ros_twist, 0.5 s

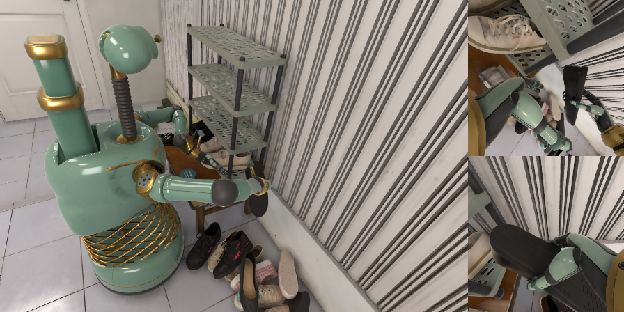R 481 -164 439, 1 72 -69, 92 -27 -27, 69, tips 11 2 106, 18 84 105, 4 82 106. L 363 -63 481, 37 -92 -15, -54 -34 77, 81, tips 13 18 99, 18 -97 100, 4 -98 101. Camera -5 -727 1150, 42 66 -62, 88 -47 9

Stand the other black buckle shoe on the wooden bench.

right_twist: {linear: {x: -0.025, y: 0.027, z: 0.041}, angular: {x: 0.57, y: 0.28, z: -0.29}}
right_gripper: {position: 0.054}
right_thumb: {thumb_x: 0.002, thumb_y: 0.000, thumb_z: 0.000}
right_index: {index_x: 0.000, index_y: 0.000, index_z: 0.000}
right_middle: {middle_x: 0.000, middle_y: 0.000, middle_z: 0.000}
left_twist: {linear: {x: 0.010, y: -0.001, z: -0.032}, angular: {x: -0.52, y: -0.01, z: 0.21}}
left_gripper: {position: 0.081}
left_thumb: {thumb_x: 0.000, thumb_y: 0.000, thumb_z: 0.000}
left_index: {index_x: 0.000, index_y: 0.000, index_z: 0.000}
left_middle: {middle_x: 0.000, middle_y: 0.000, middle_z: 0.000}
